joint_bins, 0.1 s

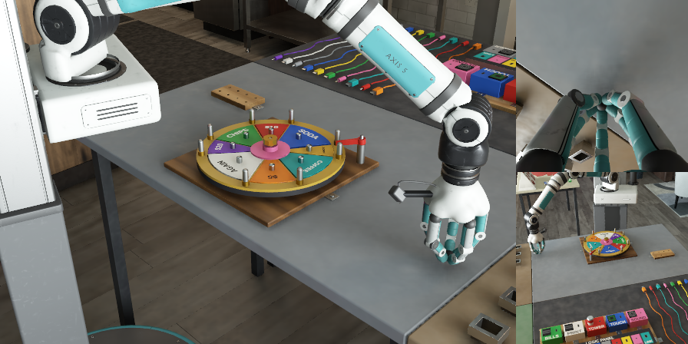R joints 43 65 64 0 50 -52, 552 -466 33, 0 0 -100, 99 15 0, 11, tips 0 -13 146, 12 -4 147, 8 10 146, -8 11 146, -13 -5 147. Torso joints 733. Base. Camera -118 -1170 725, 35 79 -50, 91 -42 -2

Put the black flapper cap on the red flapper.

123 118 142 128 124 133 0 128 128 128 128 128 128 128 128 128 128 128 128 128 128 128 128 128 128 128
